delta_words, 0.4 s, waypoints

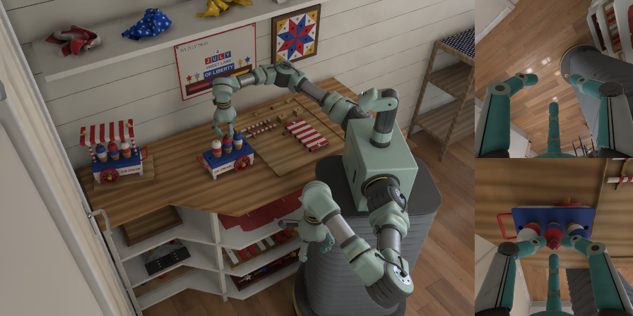R -101 1200 1445, 0 100 1, 100 0 -3, 28, tips 0 -22 146, 19 11 147, -19 11 146. L 175 1117 777, 0 100 0, -44 0 90, 60, tips 0 38 147, 33 -18 146, -33 -19 147. Base. Camera 1395, -3 68 73, 100 4 0

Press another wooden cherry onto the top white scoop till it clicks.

R right 26 up 20 away 47 cw 13 open 2t500499500i501501500m499501500 L near 1 tipaway 0 open 1t500500499i500500500m500501500 B500500500
